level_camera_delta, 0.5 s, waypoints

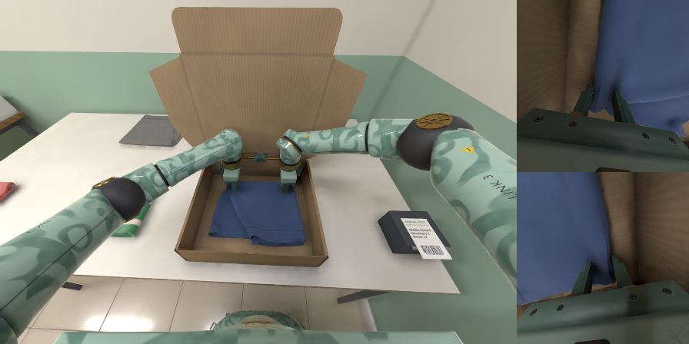R 101 534 399, 1 100 4, 4 -4 100, 34. L -86 532 403, 0 100 3, -5 3 -100, 34. Base. Head 0 49. Camera 566, 0 75 66, 100 0 0

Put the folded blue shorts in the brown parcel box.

R500489518526500500504 L501491517525501499504
